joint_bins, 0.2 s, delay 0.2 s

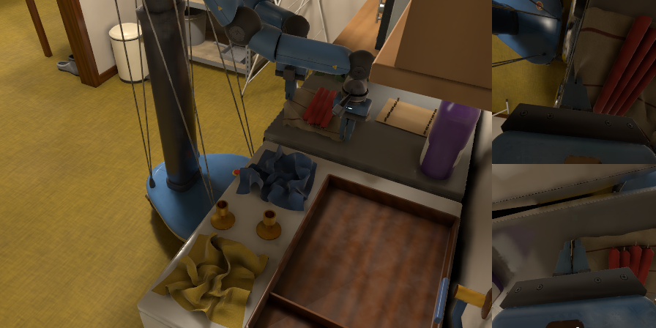R joints -9 29 57 0 -86 -81, 595 -138 878, -1 0 -100, -100 1 1, 7. L joints -40 4 94 0 -98 -45, 376 -29 888, 0 0 -100, 100 10 0, 2. Torso joints 796. Base. Camera 757 -1108 1610, -33 66 -67, 89 45 0

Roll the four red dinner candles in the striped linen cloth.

128 127 130 128 128 128 11 126 126 129 128 129 126 7 128 128 128 128
